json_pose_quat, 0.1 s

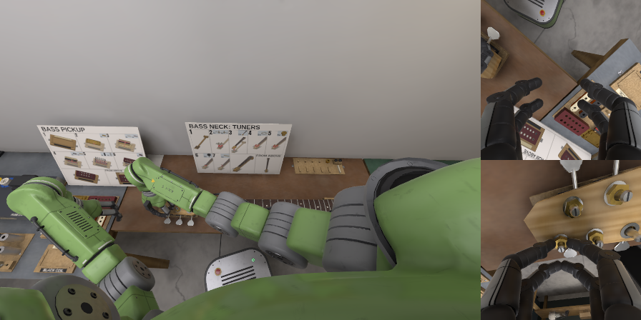R 396 233 63, -18 10 -98, -49 -87 0, 14, tips 18 -14 146, 18 16 146, -18 6 142, -18 -6 142. L 386 412 134, 0 0 -100, -39 92 0, 55, tips 19 36 147, 18 -36 147, -18 -36 147, -18 35 147. Base. Head -16 57. Camera 100 -16 791, 52 -15 -84, -28 -96 0
{"right": {"position": [0.396, 0.233, 0.063], "rotation": [0.026, -0.963, 0.250, 0.102], "gripper": 0.014, "thumb": [0.018, -0.014, 0.146], "index": [0.018, 0.016, 0.146], "middle": [-0.018, 0.006, 0.142], "ring": [-0.018, -0.006, 0.142]}, "left": {"position": [0.386, 0.412, 0.134], "rotation": [0.001, 0.199, -0.980, 0.002], "gripper": 0.055, "thumb": [0.019, 0.036, 0.147], "index": [0.018, -0.036, 0.147], "middle": [-0.018, -0.036, 0.147], "ring": [-0.018, 0.035, 0.147]}, "base": [0.000, 0.000, 0.000], "head": [-0.279, 0.995]}

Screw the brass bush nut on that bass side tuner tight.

{"right": {"position": [0.401, 0.237, 0.063], "rotation": [0.045, -0.895, 0.433, 0.095], "gripper": 0.000, "thumb": [0.018, 0.006, 0.136], "index": [0.018, -0.014, 0.130], "middle": [-0.018, -0.013, 0.131], "ring": [-0.018, 0.014, 0.131]}, "left": {"rotation": [0.000, 0.199, -0.980, 0.003], "index": [0.018, -0.035, 0.146]}}
